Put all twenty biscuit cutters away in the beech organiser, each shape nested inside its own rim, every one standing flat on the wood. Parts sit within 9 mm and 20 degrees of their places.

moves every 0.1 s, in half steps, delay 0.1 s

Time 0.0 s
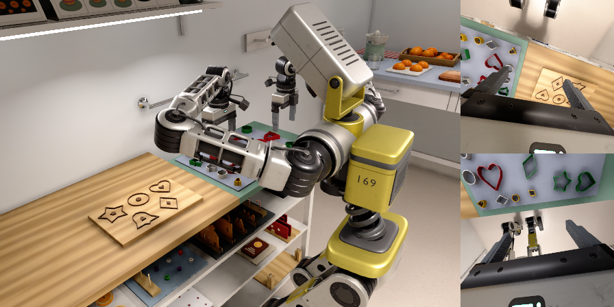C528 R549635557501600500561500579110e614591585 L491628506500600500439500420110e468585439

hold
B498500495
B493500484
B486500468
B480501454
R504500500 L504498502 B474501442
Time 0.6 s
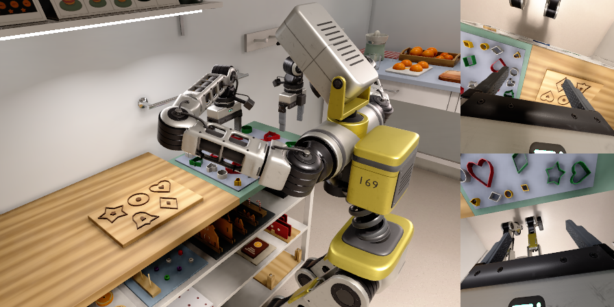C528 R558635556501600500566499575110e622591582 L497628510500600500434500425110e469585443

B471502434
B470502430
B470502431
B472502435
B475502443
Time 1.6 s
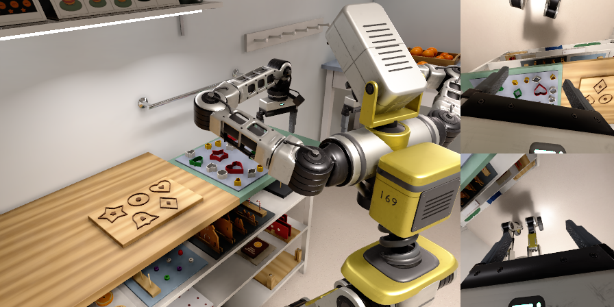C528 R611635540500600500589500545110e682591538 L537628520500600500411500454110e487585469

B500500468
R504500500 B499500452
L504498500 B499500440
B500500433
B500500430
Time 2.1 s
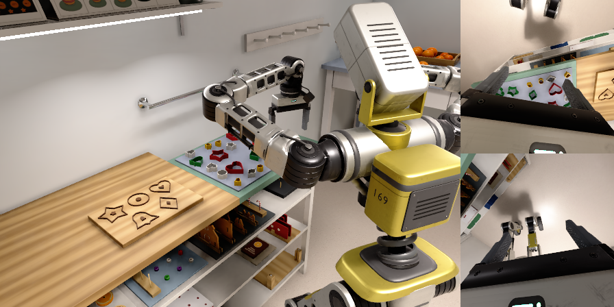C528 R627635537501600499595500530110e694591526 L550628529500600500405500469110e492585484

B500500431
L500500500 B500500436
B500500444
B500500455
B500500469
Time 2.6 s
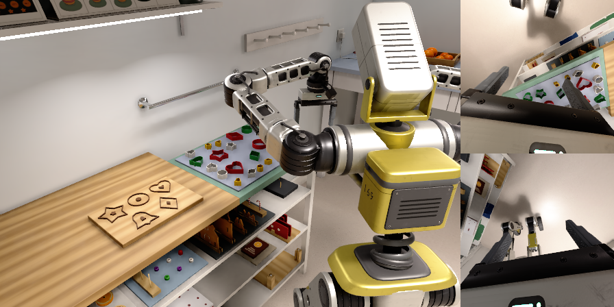C528 R649635528500600499600500507110e712591500 L573628538500600500400500492110e506585509

L498500500 B500500485
R498500502 L496500500 B506500496
B518500501
B534500501
B547500500
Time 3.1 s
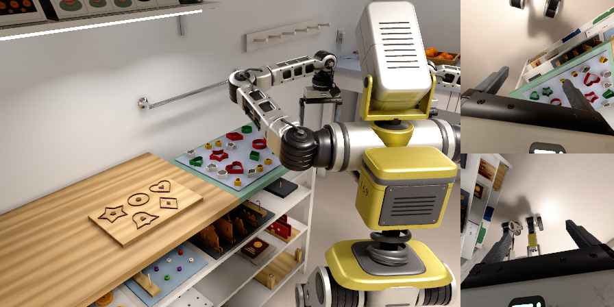C528 R652635531500600500600500503110e715591497 L576628543500600500400500497110e510585518

B554500499
B556500500
B551500500
B542500500
B528500500
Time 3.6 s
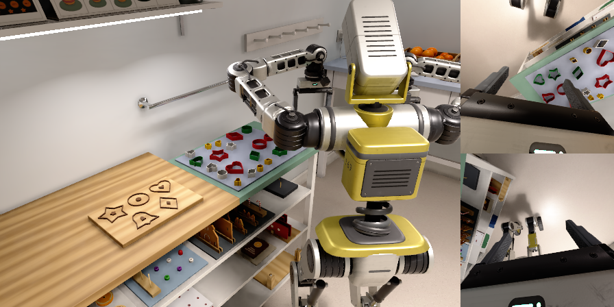C528 R651635559500600499600500503110e714591525 L575628572500600500400500497110e509585545

B512500500
hold
hold
L482506504500492500500 B501500500
L460516511500484500490
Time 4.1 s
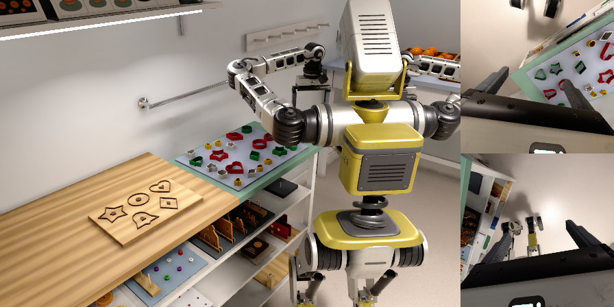C528 R651635564500600499600500503110e714591532 L575628577500600500400500496110e508585552

L438524516500476500500
L422528518500472500488
L409534520500472500500
L401538525500472500490
L399540525500470500500
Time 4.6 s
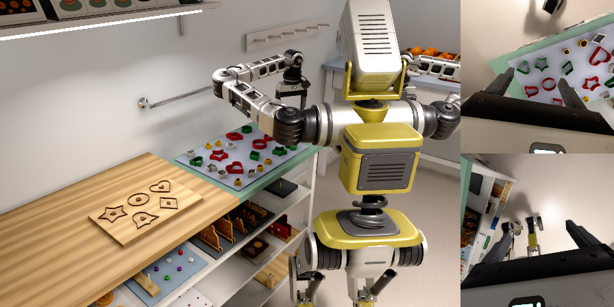C528 R651635565500600499600500503110e714591532 L555636582500600500404500473079e496591546

L399540523500470500490e451522455
L401540523500470500500e457518455
L401538525500470502489e465518461
L399538525500472502500e469520463
L399538525502472500490e473516465
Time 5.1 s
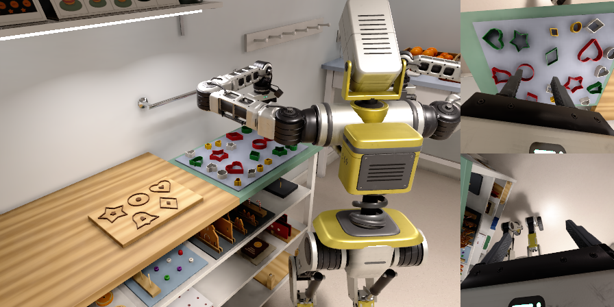C528 R651635565500600499600500503110e714591532 L528647589500600500415500447058e483597534

L399540525500470500500
L399538525500470502490
L399540523500472502500
L401538523502472500500
L403538525502472500500
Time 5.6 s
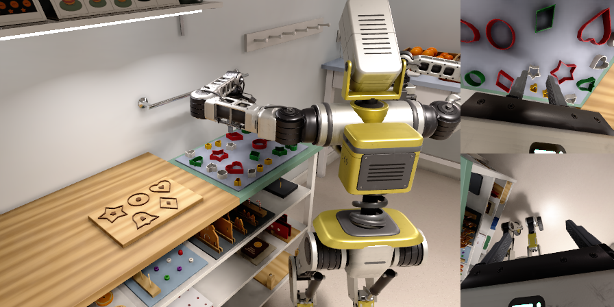C528 R651635565500600499600500503110e714591532 L500657595500600500433500426038e477602527

L405538525500470502500
L417536520500470502500
L430532518502472500500
L448528513502476500500
L464526509500482502500
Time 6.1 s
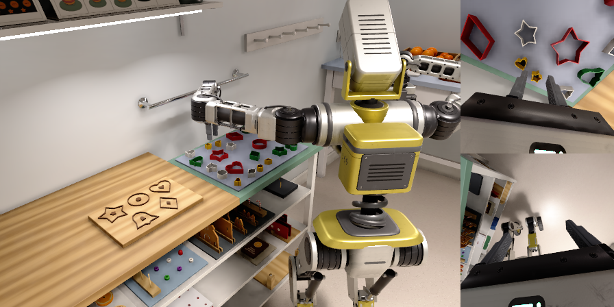C528 R651635565500600499600500503110e714591532 L477667601501600500455500411038e478606529

L482520506500490502500
L494512504
hold
hold
hold
L498510502
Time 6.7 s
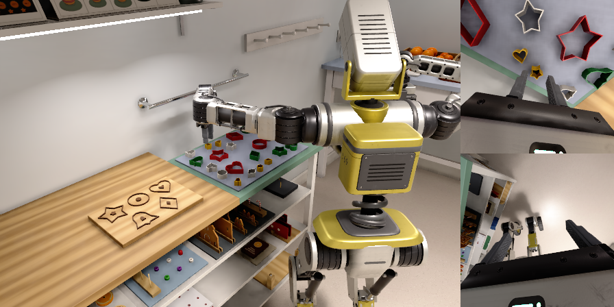C528 R651635565500600499600500503110e714591532 L474671602500600500461500408038e479608530

L496520502500498500500
L498530502
L500534502
L500526500
L500514500
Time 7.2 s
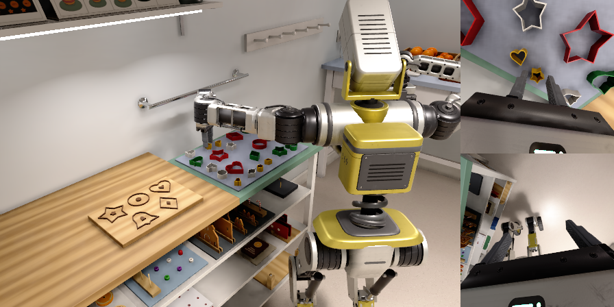C528 R651635565500600499600500503110e714591532 L473677602500600500462500408038e480610531

L500506500
hold
hold
L500500500500500500485
hold
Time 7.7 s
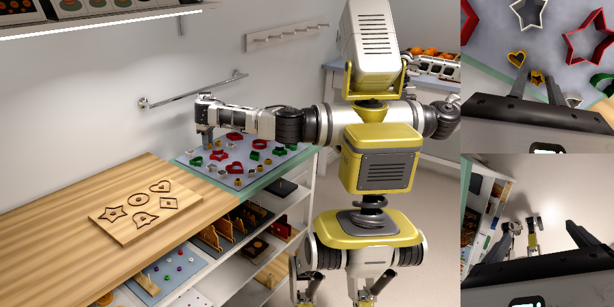C528 R651635565500600499600500503110e714591532 L473679602500600500462500408038e480611532

hold
hold
L500500500500500500493
L500500500500500500504
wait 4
L500490500
L500478500
L500466500
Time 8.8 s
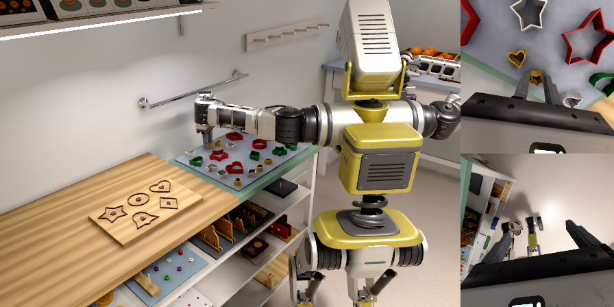C528 R651635565500600499600500503110e714591532 L473677602500600500462500408027e480611532

L498462498
L490464482500498500500
L479470465500494500500
L464480441500490500500
L456488425500488498500
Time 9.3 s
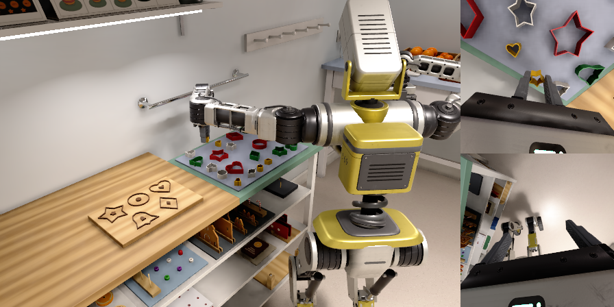C528 R651635565500600499600500503110e714591532 L470668597500600501464500407027e477607527

L448494411500486498500
L443496405498486500500
L443498403498488500500
L443500403500488500500
L441502404500488500500
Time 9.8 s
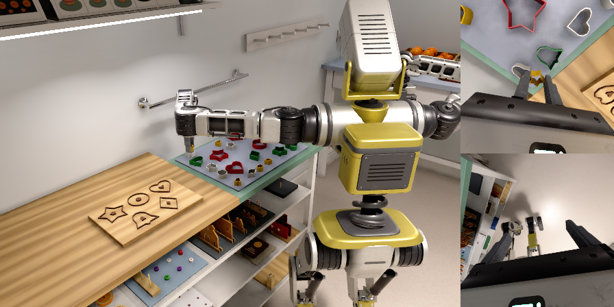C528 R651635565500600499600500503110e714591532 L455667572500600500476500403027e468607504

L441502404500488500500
L443500403498488500500
Re500500500 L443500403498488500500e504506428
L441500406500488500500e508510432
L441502406500486500500
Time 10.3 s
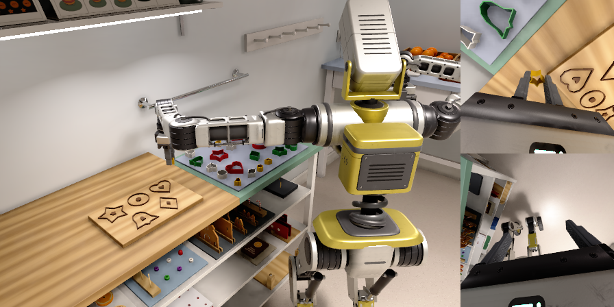C528 R651635565500600499600500503110e714591532 L440667546500600500487500401027e467607482

L443500401498486500500
L443500403500488500500
L441500404500488500500e513506458
L441502404500488500500e513506462
L443502403498488500500e511502470
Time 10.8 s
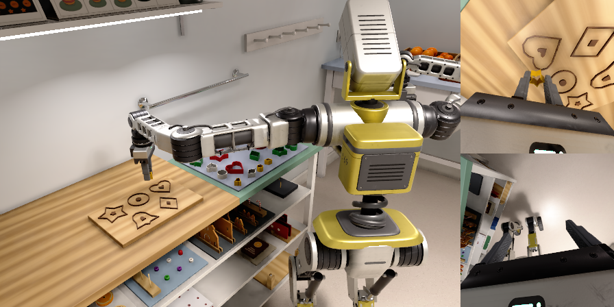C528 R651635565500600499600500503110e714591532 L424667520500600501500501400027e471608466

L443500403498486500500e509500478
L443500405500486500500e508504486
L446500409500488502500
L452506419498488502500
L458510431498488502500
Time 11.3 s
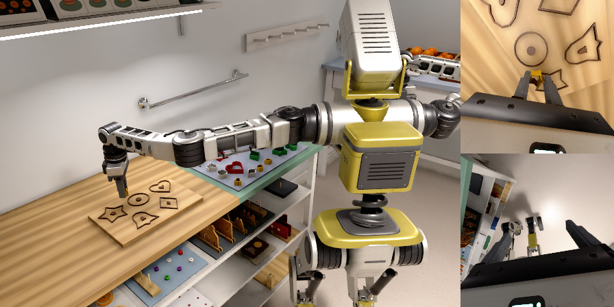C528 R651635565500600499600500503110e714590532 L409667494500600501512501401027e473609461

L469516451500490500500
L479524469500492500500
L490526484
L496522494
hold
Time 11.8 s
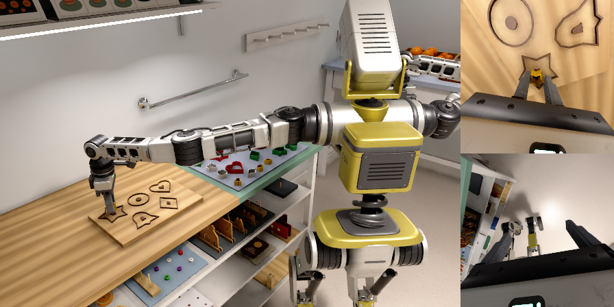C528 R651635565500600499600500503110e714591532 L403673484500600500519500402027e471610464

hold
L500500500
hold
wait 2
L502500498500498500500
L504502498
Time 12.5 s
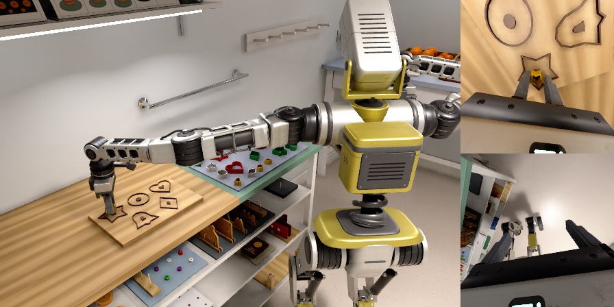C528 R651635565500600499600500503110e714591532 L402674484500600500519500402027e471610465

hold
L500504500
L500508500
L500512500
L500512500
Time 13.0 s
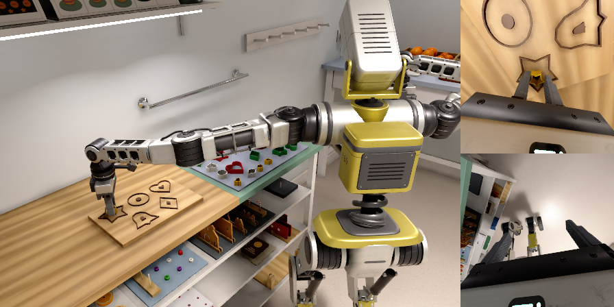C528 R651635565500600499600500503110e714591532 L403675484500600500519500402027e471610464

L500508500
L500504500
hold
hold
L500502500500500500510
L500502500500500500509
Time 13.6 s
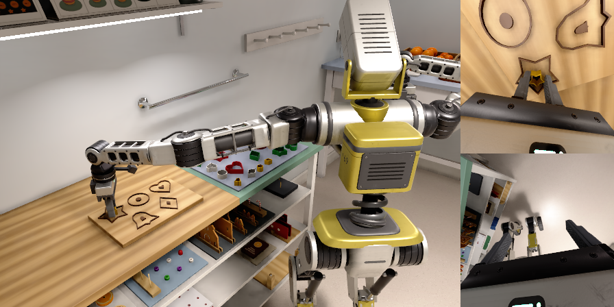C528 R651635565500600499600500503110e714591532 L403677484500600500519500402030e471611464

L500500500
hold
L500496500
L500488500
L500480500
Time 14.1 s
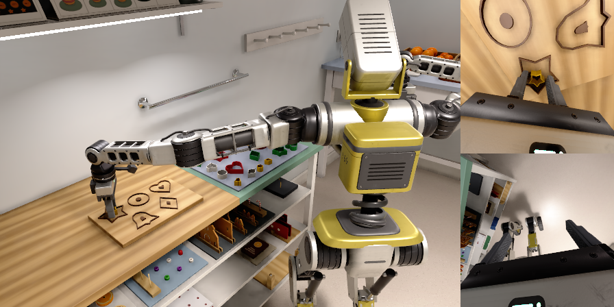C528 R651635565500600499600500503110e714591532 L403676484500600500519500402036e471611464

L500474500
L508472506e502498488
L524474515500498498500
L545480527500496500497
L563486538500496500500
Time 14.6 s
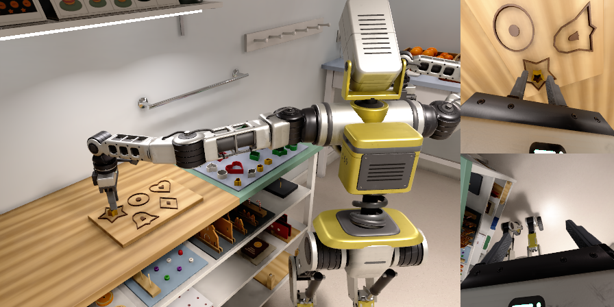C528 R651635565500600499600500503110e714591532 L406669486500600500520500402036e473609461

L577492546500496500500
L585496554500496498500e525504459
L590498558502496498500
L590500558502496498500
L592502558500496498500
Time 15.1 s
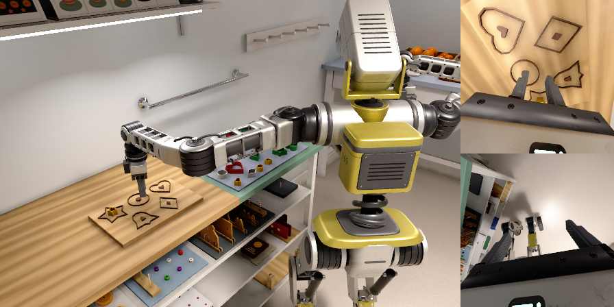C528 R651635565500600499600500503110e714591532 L428667500499600500524500403033e479609449

L594502558500496498500e506504492
L594502558502496498500
L592500556502494498500
L592500556
L592502556500496498500e487502520
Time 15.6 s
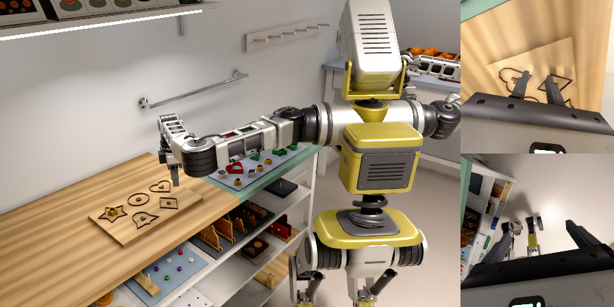C528 R651635565500600499600500503110e714591532 L453667515499600500528501404033e480608447

L592502556500496498500e483506526
L593500554500496498500e479504537
L593500554500496498500e475500545
L593500552500496500500e473500553
L593500550500496500500
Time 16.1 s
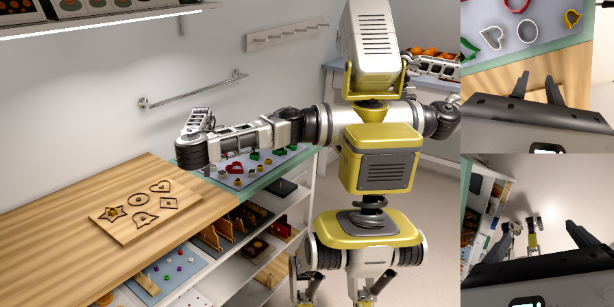C528 R651635565500600499600500503110e714591532 L478668529500600500531500405033e475608456

L593500550500496498500
L595500547500496498500
L595500547502496498500
L595500545502496500500
L593500544500494500500
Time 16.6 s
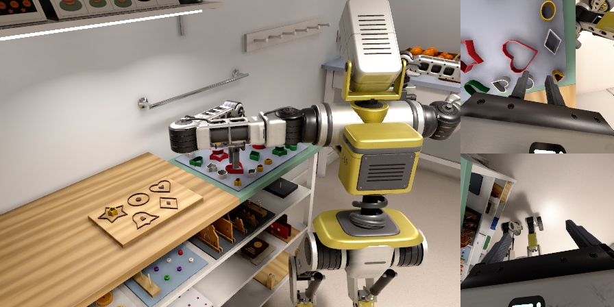C528 R651635565500600499600500503110e714591532 L504668542500600500535500406033e468607477

L587502538
L575504532500496498500
L559510526500496498500
L543522519500496498500e510498558
L526524511
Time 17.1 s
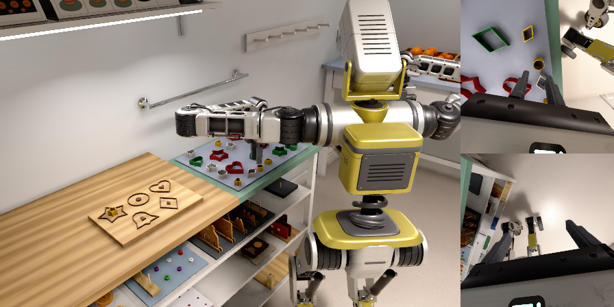C528 R651635565500600499600500503110e714591532 L524669551500600499538500408033e468607504

L510516506
L502510502
hold
hold
hold
L502506500
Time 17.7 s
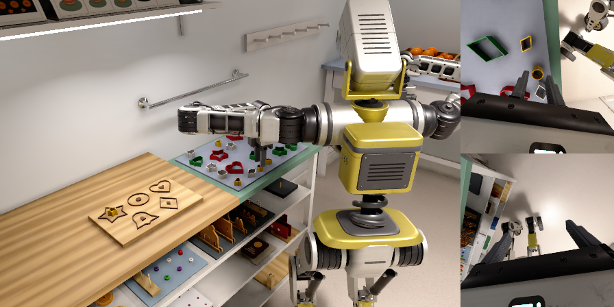C528 R651635565500600499600500503110e714591532 L526673552500600500539500408033e470607509

L502516500
L500522500
L500524500
L500520500
L500512500
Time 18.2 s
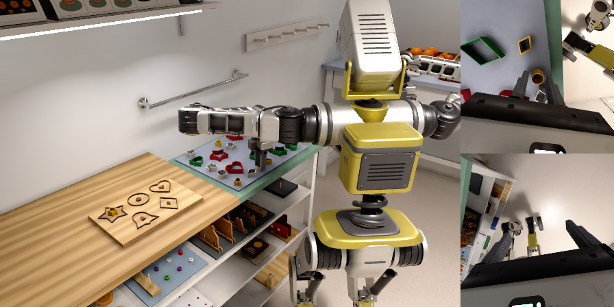C528 R651635565500600499600500503110e714591532 L526678552500600500539499408033e470608510

L500504500
hold
L500500500500498500486
L500500500
L500500500500500500500
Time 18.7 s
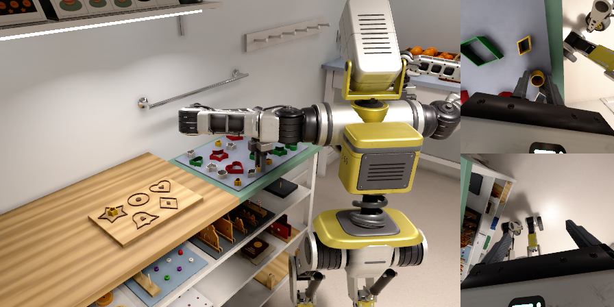C528 R651635565500600499600500503110e714591532 L526679552500600500540500408024e470609510

hold
hold
L500500500500500500493
L500500500500500500504
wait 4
L500490500
L500478500
L500468500
L498462498
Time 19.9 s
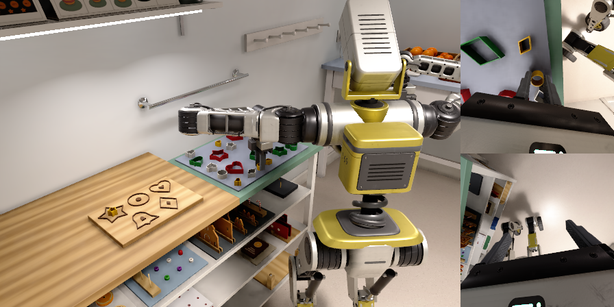C528 R651635565500600499600500503110e714591532 L526676552500600500539500408024e470608509

L482464492
L464470483
L443480473
L425488466
L413494460
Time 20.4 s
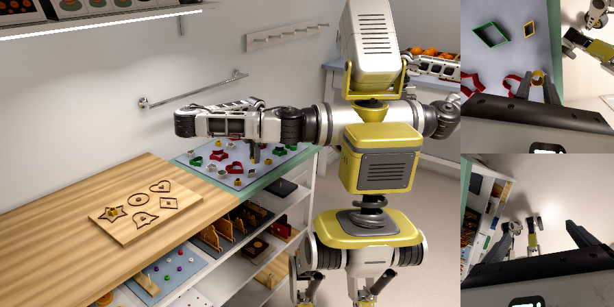C528 R651635565500600499600500503110e714591532 L519668549501600500539500408024e467607499

L405496459e507504388
L403498457e515508396
L403500457e521512405
L403502457500498502500
L405502457
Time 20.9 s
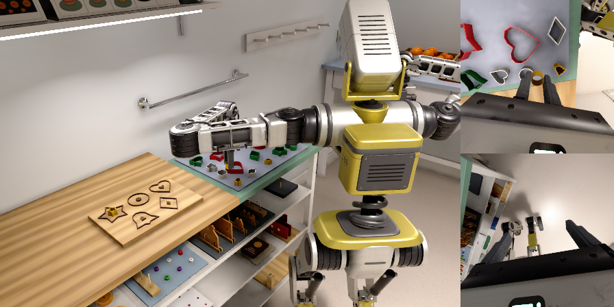C528 R651635565500600499600500503110e714591532 L494667538501600500540500408024e470608470

L405500457
L403500457
L403500455e521504459
L403500455e515508474
L405500457e511502480
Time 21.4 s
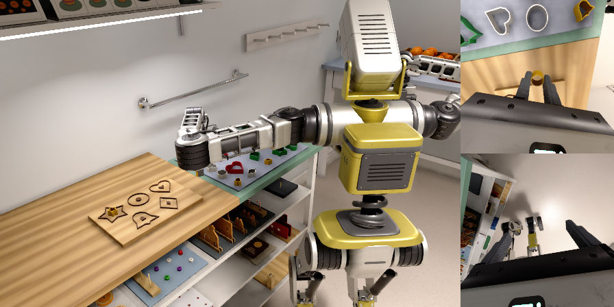C528 R651635565500600499600500503110e714591532 L468667526501600500540500409024e476608454

L405500457e506498490
L403500457e504500494
L405500457e498504504
L407500456e492500512
L411502458498498500500e492498514
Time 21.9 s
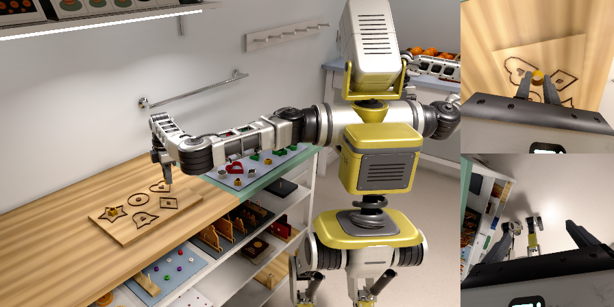C528 R651635565500600499600500503110e714591532 L441667514501600500540500409024e477609451

L419504464e489502522
L431508470
L449518479
L466526487500500502500
L482526494
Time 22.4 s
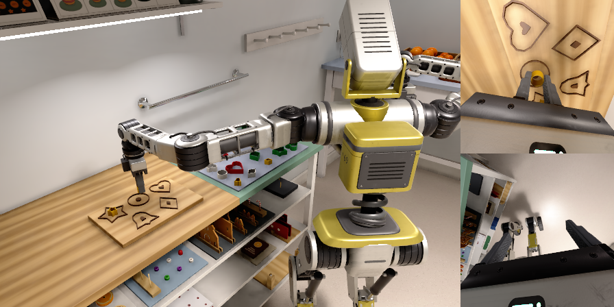C528 R651635565500600499600500503110e714590532 L421669504501600500541499409024e475609457

L494522498
L500512500
hold
hold
hold
hold
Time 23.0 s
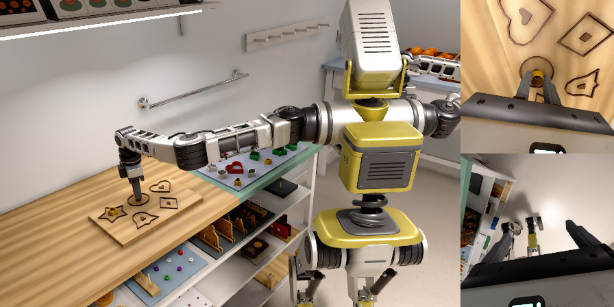C528 R651635565500600499600500503110e714590532 L419674503501600500541500409024e474609458

L500502502
L498504502
L498510502
L500514500
L500514500
L500508500
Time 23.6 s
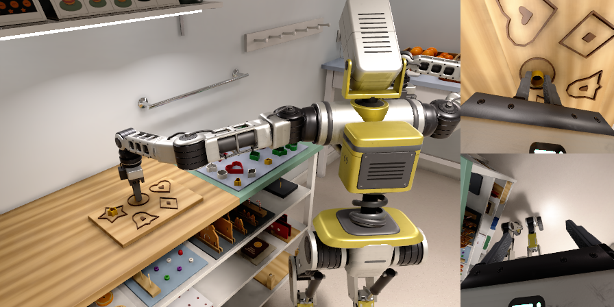C528 R651635565500600499600500503110e714590532 L419676504501600500541500409024e474610459

L500504500
hold
hold
L500502500500500500510
L500502500500500500509
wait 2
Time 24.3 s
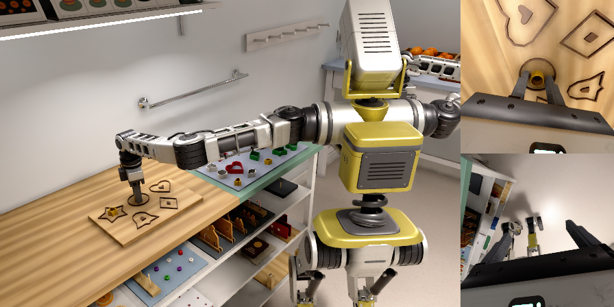C528 R651635565500600499600500503110e714590532 L419677504501600500541500409034e474610459

L500494500
L500486500
L500480500
L500474500
L506472508e502502496
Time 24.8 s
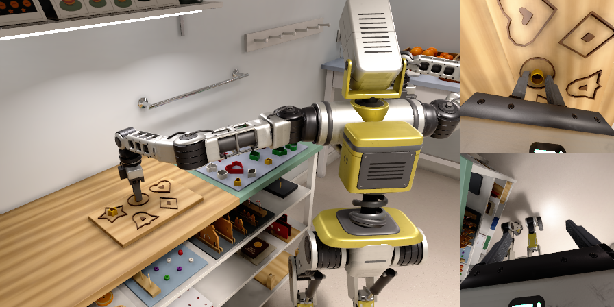C528 R651635565500600499600500503110e714590532 L419674504501600500541500409033e474609459

L517474524500498500500
L529478547500496500503
L540486567500494500500
L550492581500494500500
L554496589500494500500
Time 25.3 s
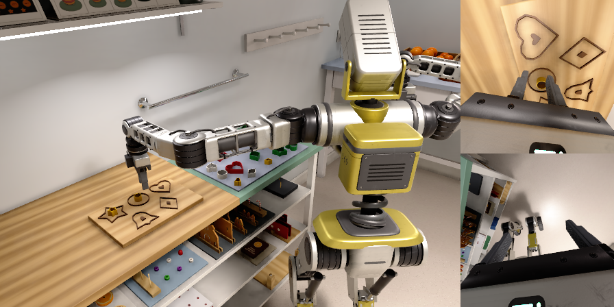C528 R651635565500600499600500503110e714591532 L425668513500600500544500410036e473608460

L558498592500494498500e485502542
L559500594500494498500e485506548
L559500594502494500500
L559500594502494500500
L559500594500494500500
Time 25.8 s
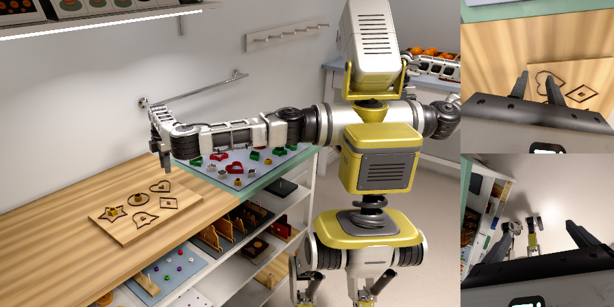C528 R651635565500600499600500503110e714591532 L440668538500600500549500413036e469608472

L559500594500494500500
L559500594500494500500
L558500592500494500500
L558500592502494500500
L559498594502494500500
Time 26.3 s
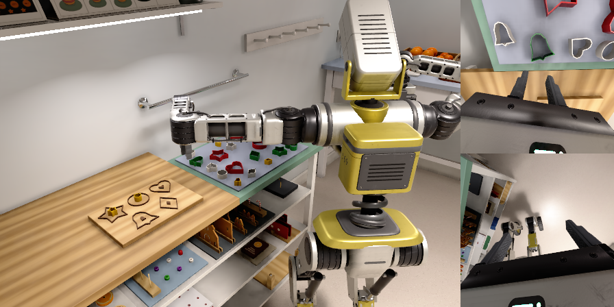C528 R651635565500600499600500503110e714591532 L456668563500600499554500416036e467607493

L559498594500494500500
L559500594500494500500e522494591
Re500496498 L558500592502494500500e528492589
L556500591502494500500
L552500583500494500500
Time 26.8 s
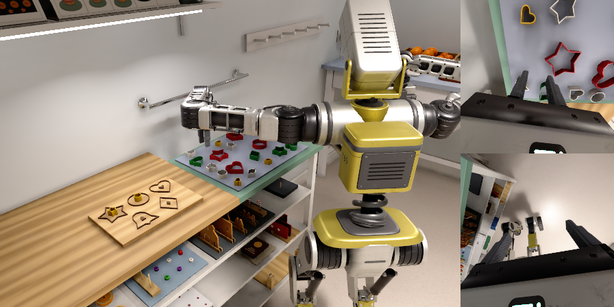C528 R651635565500600499600500503110e714590532 L473668589500600500559500419036e472606517

L546504573500496500500
L536512557500496500500
L525522541502496500500
L515524524502496500500
L506518510
